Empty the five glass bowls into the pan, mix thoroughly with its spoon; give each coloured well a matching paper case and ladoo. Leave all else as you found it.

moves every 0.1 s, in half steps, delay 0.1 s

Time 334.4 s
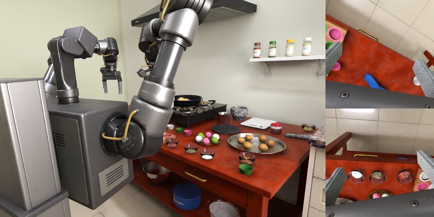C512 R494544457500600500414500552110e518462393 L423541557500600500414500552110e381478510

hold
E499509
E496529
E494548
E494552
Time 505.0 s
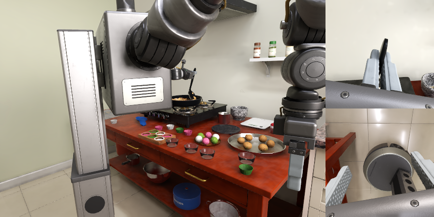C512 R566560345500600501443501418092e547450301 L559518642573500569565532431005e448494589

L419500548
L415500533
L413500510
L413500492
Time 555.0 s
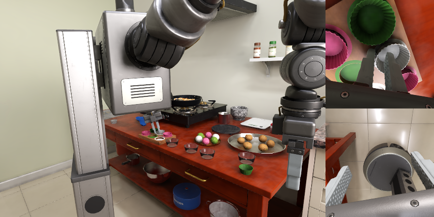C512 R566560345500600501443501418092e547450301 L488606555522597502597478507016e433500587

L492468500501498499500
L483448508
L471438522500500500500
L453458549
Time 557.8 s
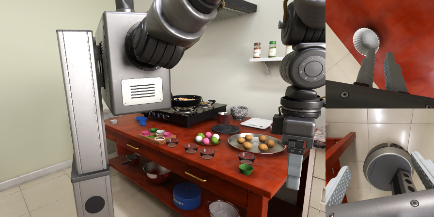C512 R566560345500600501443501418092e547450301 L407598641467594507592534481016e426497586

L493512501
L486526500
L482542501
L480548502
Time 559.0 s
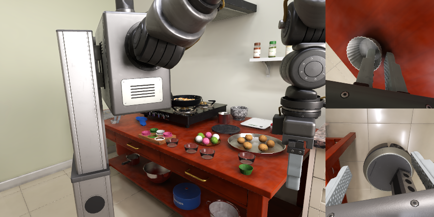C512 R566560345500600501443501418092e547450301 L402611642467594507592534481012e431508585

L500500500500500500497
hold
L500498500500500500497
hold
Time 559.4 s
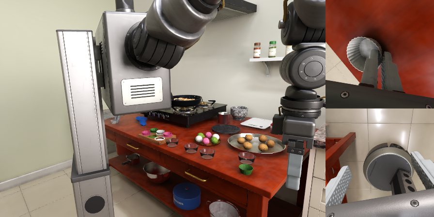C512 R566560345500600501443501418092e547450301 L402611642467594507592534481004e431508585

hold
hold
L500490500
L500476500500500500509
L499456499
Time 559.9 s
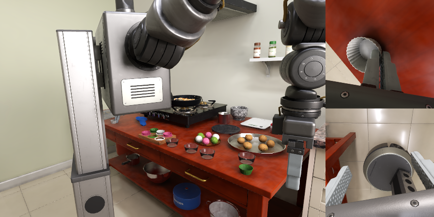C512 R566560345500600501443501418092e547450301 L402609642467594507592534481004e430506586

L500446497
L500450500
L500466500
L500484500
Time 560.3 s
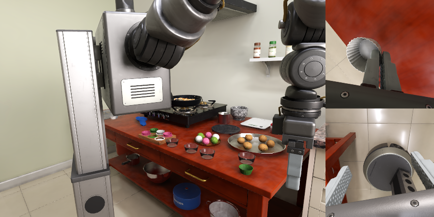C512 R565560345500600501443501418092e547450301 L402599642467594507592534481004e425498585

hold
hold
hold
hold
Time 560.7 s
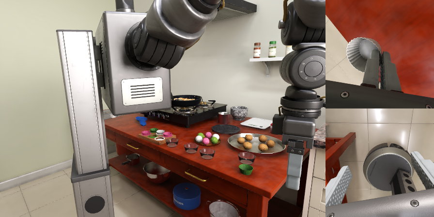C512 R566560345500600501443501418092e547450301 L402598642467594507592534481004e425497585

L505496487500496500500
L512494472500490500500
L521488450501478499500
L531482430501470499500
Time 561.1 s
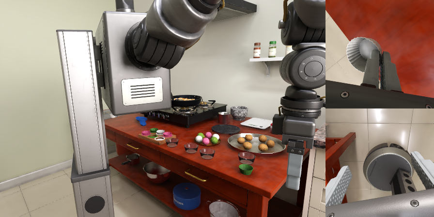C512 R566560345500600501443501418092e547450301 L404598638467594505593534486004e421493585

Re501500501 L537478416501464499500e452466484
L538480409500462497500
L540482408500462497500
L540480408500462497500
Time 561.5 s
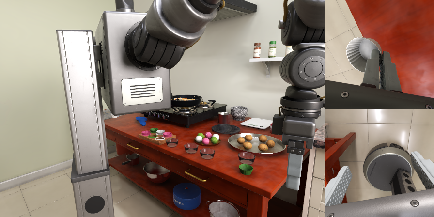C512 R566560345500600501443501418092e547450301 L411593621468595499594532511004e412487581

L544482409500460497500
L545484411500460497500
L549488412500460497500
L554490414500460497500
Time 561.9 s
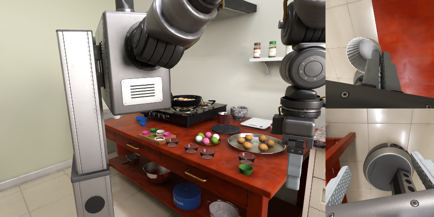C512 R566560345500600501443501418092e547450301 L422589600471595491586530540005e406484578

L556494417500462497500e494506497
L559496417499462499500e501510501
L562498420500460497500e508510503
L565500420500460497500e514510506
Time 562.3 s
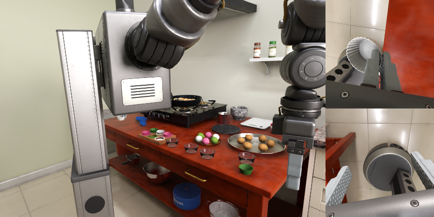C512 R565559345500600501443501418092e547450301 L432588585475596485575528560005e406485578

L566502421500462497500
L570502423500462497500
L570504429500460497500
L572506430501460499500
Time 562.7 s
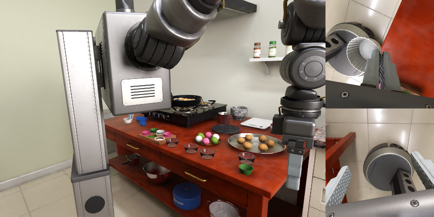C512 R565560345500600501443501418092e547450301 L447589569482596481556526579005e411487580

L573508434501462499500
L576510437500462497500
L580514439500462497500
L583514442500462497500
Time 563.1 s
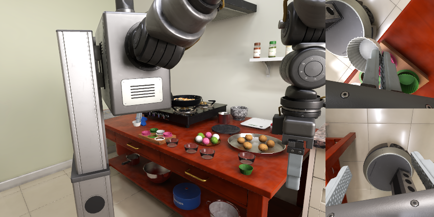C512 R566560345500600501443501418092e547450301 L462591555489597478532524592005e422492585

L582514445501460499500
L581514446503460497500
L580514447503462497500e580526512
L572514451500466497500e579520508
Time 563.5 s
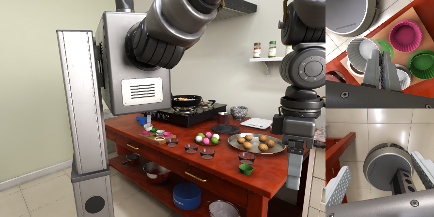C512 R566560345500600501443501418092e547450301 L479594543497597478505523597005e439498588

L555510465500476497500e558518503
L535506478501484499500e537514501
L514502489500492500500
hold
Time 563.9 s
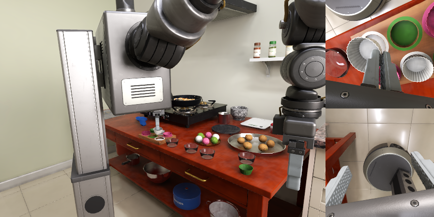C512 R566560345500600501443501418092e548450301 L490596537502598478490522597005e448501589

hold
hold
hold
L500512500
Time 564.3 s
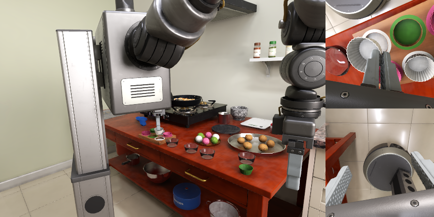C512 R566560345500600501443501418092e547450301 L490596537502597478490522597005e448501589

L501524501
L501534501501500499500
L501540501500498497500
L501536501
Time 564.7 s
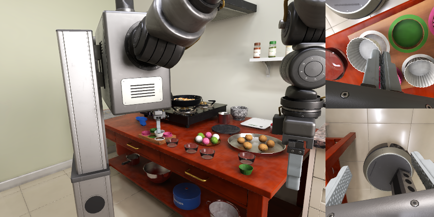C512 R566560345500600501443501418092e547450301 L490602537502598478489522597005e449504588

L501524501500500500511
L500512500
hold
hold
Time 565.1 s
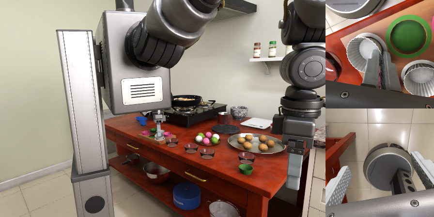C512 R566560345500600501443501418092e547450301 L490606537502597478489522597005e450506588

hold
hold
hold
hold
hold
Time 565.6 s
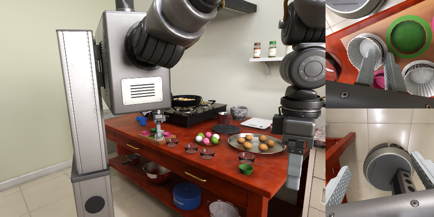C512 R566560345500600501443501418092e547450301 L490606537502598478489522597016e450506588

hold
hold
L500484503
L500468506
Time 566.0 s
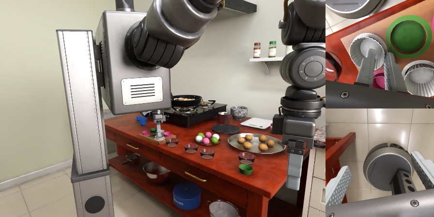C512 R566560345500600501443501418092e547450301 L490606537502598478489522597016e450505588

L506446500500504497500
L513436488502510496500
L529454467506522495500
L547482448507532493500
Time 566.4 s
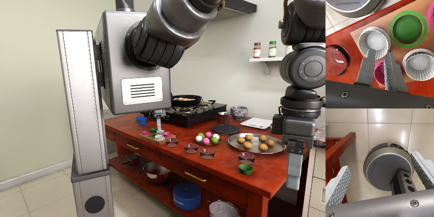C512 R565559345500600501443501418092e548450301 L492594536504598479495521598016e452502589

L553496439507538490500e609522488
L554498438507538490500e615518482
L551496438507538490500
L551496438509538489500
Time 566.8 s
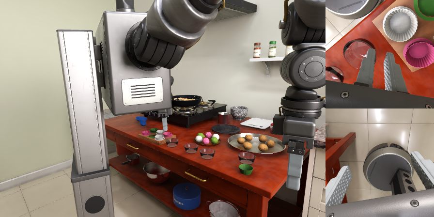C512 R566560345500600501443501418092e547450301 L503593523505598483522515596016e475506585

L552496438509538489500
L552498438507536490500
L553498439507536490500e607502444
L553498439507538490500e608486437
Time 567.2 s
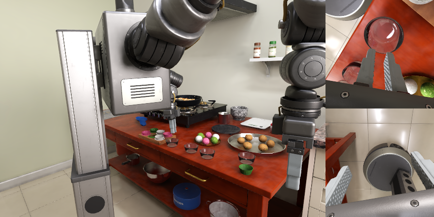C512 R566560345500600501443501418092e547450301 L514593510508599487548508587016e498509575

L553498439509538489500e603484434
L552498438509536489500e594484431
L553498437507536490500e587478426
L554500438507538490500e576480426
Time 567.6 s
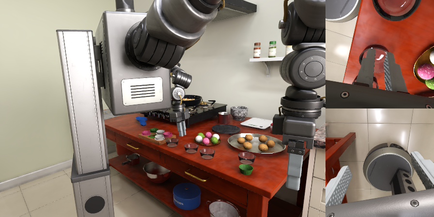C512 R566560345500600501443501418092e547450301 L525592497513599490570498571016e519505560

L553500439507538490500
L552500438507536488500
L552500438507536488500
L552502438507538490500
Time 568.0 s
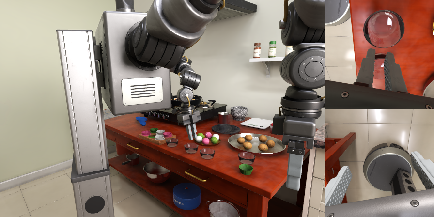C512 R566560345500600501443501418092e547450301 L537592484518598492586488549016e531504545

L552504438507538490500
L552504438507536490500
L553506439507536488500
L553508437507538488500
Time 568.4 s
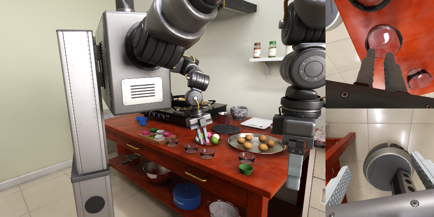C512 R566560345500600501443501418092e547450301 L548593471522597492595480523016e537505532

L552510438507536490500e523500440
L553510437507538490500
L554510438507538488500
L552510438507536488500e510520449
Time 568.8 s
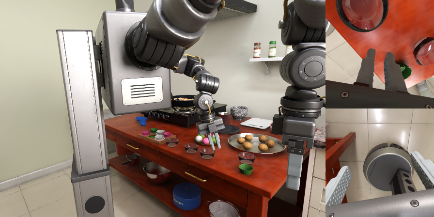C512 R566560345500600501443501418092e547450301 L559595457527596490596473495016e542506519

L549510441506534489500e509514451
L546510446506532492500
L535506459506526492500
L521504472503518494500
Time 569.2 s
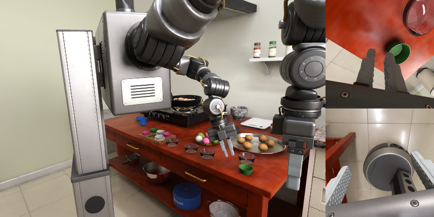C512 R566560345500600501443501418092e547450301 L569598445531594488590467471016e544508509

L510502488
L503500497
hold
hold
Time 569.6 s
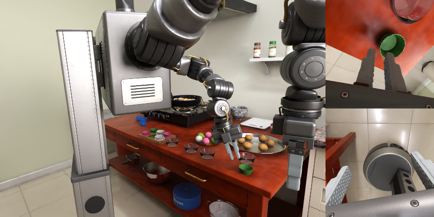C512 R566560345500600501443501418092e547450301 L571598443532594487587466465016e544508508

hold
L507512499
L513528496
L517542492
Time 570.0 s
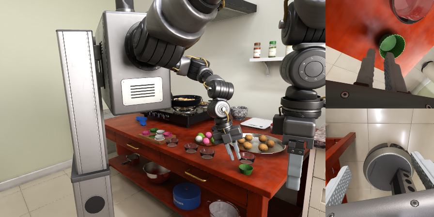C512 R566560345500600501443501418092e547450301 L572601442532594487587466466016e543510507

L520550492
L516546493
L513534496
L507516499
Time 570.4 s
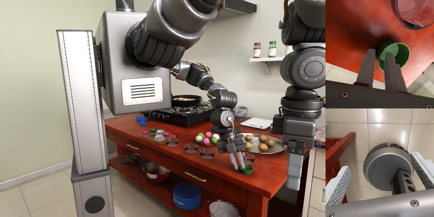C512 R566560345500600501443501418092e547450301 L576610441532594487587466466016e542516504

hold
hold
L500500500501502499497
L500500500501502499496
L499500499500500500500
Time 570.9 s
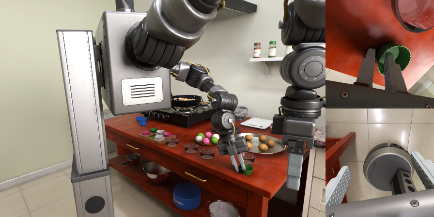C512 R566560345500600501443501418092e547450301 L576611441532594488587466465012e542516503

L500498500500498500497
L499500501
L499500501500500500497
hold
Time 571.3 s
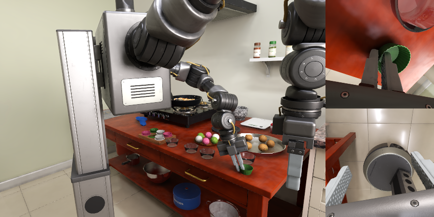C512 R566560345500600501443501418092e547450301 L576611441532594488587466465004e542517503

L500500500
L500498500
L500490500
L500476500500500500509
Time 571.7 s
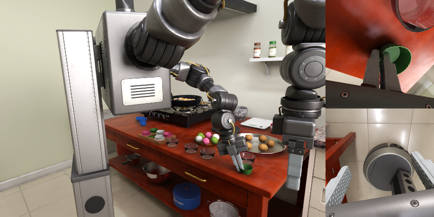C512 R566560345500600501443501418092e547450301 L576610441532594488587466465004e542516503

L500458500
L500446500e511456506
L500450500e510460505
L499466501
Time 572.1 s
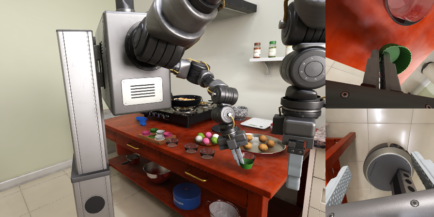C512 R566560345500600501443501418092e547450301 L576601441532594488587465465004e544509505

L499484501
hold
hold
L491498511500504500500
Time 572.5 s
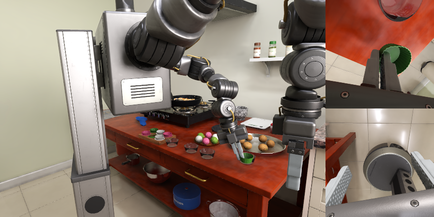C512 R566560345500600501443501418092e547450301 L576598441532594488587466465004e544508505

L478496523500508500500
L460492545501516501500
L443490562501522501500
L432488577501524501500
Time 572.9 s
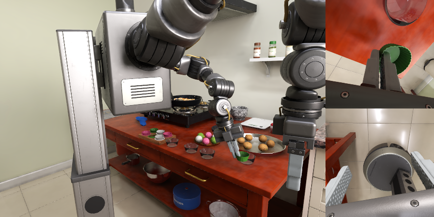C512 R566560345500600501443501418092e547450301 L570597447531594486584466458004e543506516

L428486581503526503500e476480594
L427486583503528503500e470476594
L425488581503528503500e463480595
L427490583503528503500e455486595
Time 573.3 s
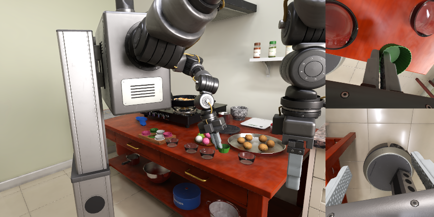C512 R566560345500600501443501418092e547450301 L555594464527595482575468442004e536502536

L427492583503526503500e447490596
L427494583503526503500e440492591
L424496582503528503500e430494595
L425498581501528501500e419496592
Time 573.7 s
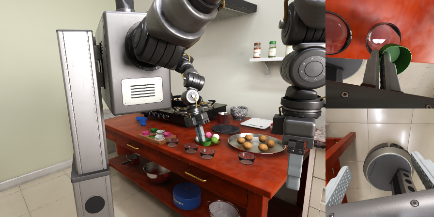C512 R566560345500600501443501418092e547450301 L540592482522595479562470428004e523500556

L427500583501528501500e409496588
L427500583503528503500
L427500583503526503500
L427500583501526501500
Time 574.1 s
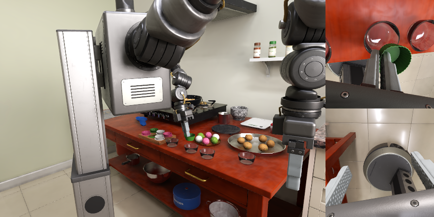C512 R566560345500600501443501418092e547450301 L524592499516596477547472416004e503499574

L427502583501528501500
L427502583503528503500e381484554
L427502583503528503500e380480544
L427500583504528502500e377480536
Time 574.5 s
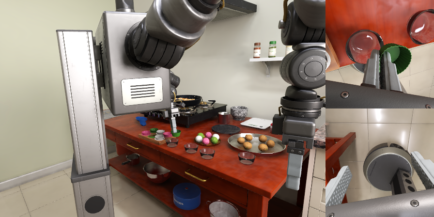C512 R565559345500600501443501418092e547450301 L508592517510596475530474408004e476497586

L427500583504526502500
L427500583501528501500
L427502583501528501500
L430506580504528502500
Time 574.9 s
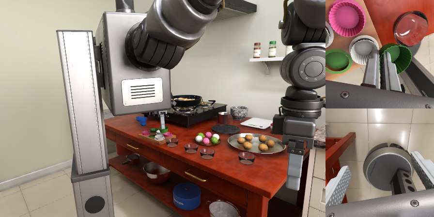C512 R566560345500600501443501418092e547450301 L493592534504597475511475404004e449494590

L438510572504526502500
L456514552503520503500
L475516529501514501500
L491512511
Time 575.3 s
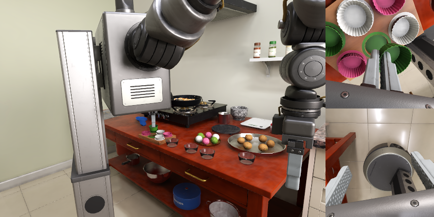C512 R565559345500600501443501418092e547450301 L481595547499597477495477403005e437494588

hold
hold
hold
L500500500
L500502500
